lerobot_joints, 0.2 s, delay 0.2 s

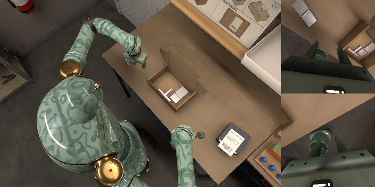R joints 76 56 -59 127 140 -137 119, 388 -244 150, -2 0 -100, 0 -100 0, 45. L joints 83 58 -70 128 131 -125 151, 391 241 140, 1 0 -100, 64 -77 1, 62. Torso joints 308. Base. Camera 276 -345 1225, 5 36 -93, 90 -42 -12
{"right_j1.pos": 75.9, "right_j2.pos": 56.1, "right_j3.pos": -59.2, "right_j4.pos": 127.2, "right_j5.pos": 139.5, "right_j6.pos": -136.6, "right_j7.pos": 119.0, "right_grip.pos": 41, "left_j1.pos": 82.9, "left_j2.pos": 58.5, "left_j3.pos": -69.8, "left_j4.pos": 127.8, "left_j5.pos": 131.2, "left_j6.pos": -124.6, "left_j7.pos": 151.0, "left_grip.pos": 56, "t1.pos": 307.7, "forward.pos": 0.0, "left.pos": 0.0, "turn_left.pos": 0.0}

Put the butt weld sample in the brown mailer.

{"right_j1.pos": 76.0, "right_j2.pos": 56.1, "right_j3.pos": -59.2, "right_j4.pos": 127.4, "right_j5.pos": 139.5, "right_j6.pos": -136.6, "right_j7.pos": 119.2, "right_grip.pos": 41, "left_j1.pos": 82.9, "left_j2.pos": 58.6, "left_j3.pos": -69.8, "left_j4.pos": 127.9, "left_j5.pos": 131.2, "left_j6.pos": -124.6, "left_j7.pos": 151.0, "left_grip.pos": 56, "t1.pos": 307.7, "forward.pos": 23.1, "left.pos": -50.3, "turn_left.pos": 11.0}
